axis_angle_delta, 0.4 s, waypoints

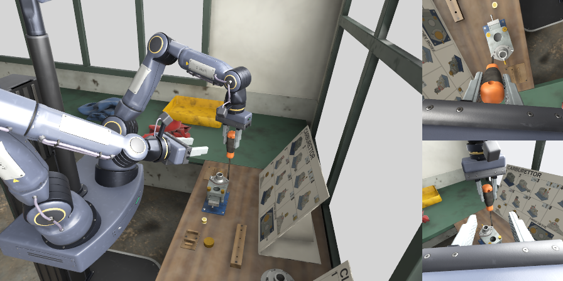R 400 22 313, 55 78 -30, 82 -57 0, 54. L 487 174 254, 1 0 -100, -92 40 0, 33. Base. Camera 564 -691 757, -14 85 -50, 98 20 5

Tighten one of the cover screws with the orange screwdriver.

right position: 0.1 0.0 0.0; rotation: -0.81 0.52 0.28 0.1
left position: -0.2 0.2 -0.5; rotation: 0.00 0.00 -1.00 44.9; gripper: 0.0
base: 0.0 0.0 0.0
